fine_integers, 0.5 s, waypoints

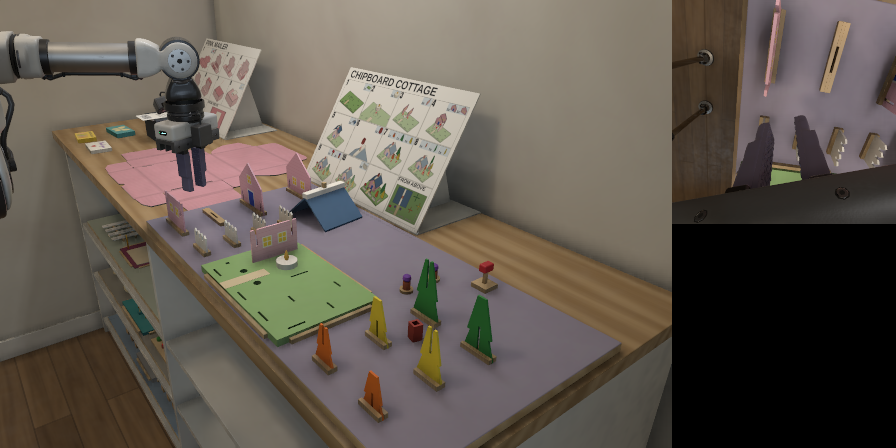R 597 279 128, 0 -1 -100, 91 40 0, 22. Base. Camera 270 -667 481, 51 75 -42, 82 -57 -1
59682,27883,12774,17120,26294,-54,2164,0,0,0

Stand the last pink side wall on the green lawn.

57303,33878,11195,22017,22431,-10,2164,7,-13,2
